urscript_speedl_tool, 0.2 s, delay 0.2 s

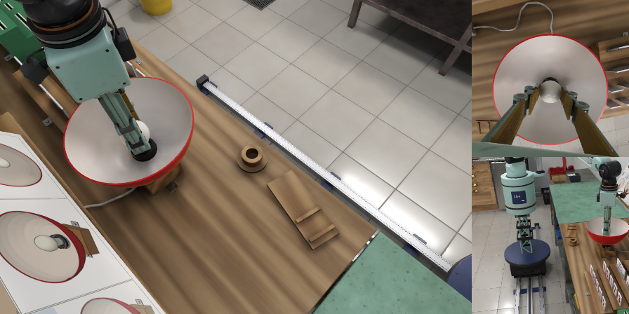R -230 504 359, 0 100 0, -40 0 91, 54. Camera 670, -6 86 50, 100 7 0

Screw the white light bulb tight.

speedl(in_tool([-0.002, 0.002, 0.000, 0.00, 0.00, 0.00]), a=5)
rq_move(160)
